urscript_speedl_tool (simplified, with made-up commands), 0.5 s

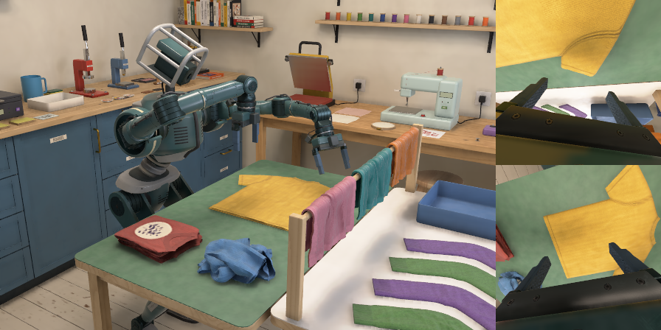R -4 526 1728, 0 100 0, 55 0 84, 110. L 320 630 1759, 24 88 -41, 87 0 50, 110. Base. Camera 1534, 0 33 94, 100 0 0

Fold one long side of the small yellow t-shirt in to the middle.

right: speedl(in_tool([-0.082, -0.032, 0.027, 0.00, -0.07, 0.00]), a=5)
right: rq_move(105)
left: speedl(in_tool([-0.001, 0.002, 0.025, 0.00, -0.02, 0.02]), a=5)
left: rq_move(93)
set_base([0.000, 0.000, 0.000])
